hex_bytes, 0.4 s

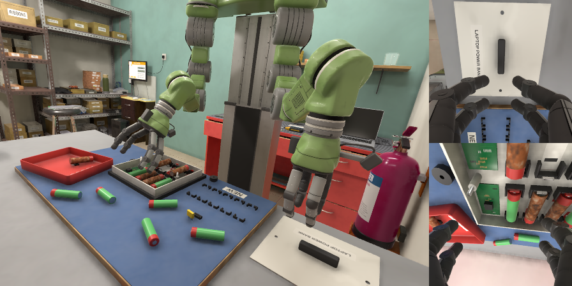R -215 235 590, -46 80 -40, 79 15 -60, 115, tips 18 -66 147, 18 65 147, -18 65 147, -18 -65 147. L 191 225 366, 0 100 0, -61 0 -79, 31, tips 19 24 147, 18 -24 147, -18 -24 146, -18 24 146. Base. Camera 314, 2 28 96, 100 -9 0

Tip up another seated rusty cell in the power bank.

8A18208DC8058087FC15C800800800800800800800800800800800800800800800800800800C0C800800800800800800800800800800800800800800800
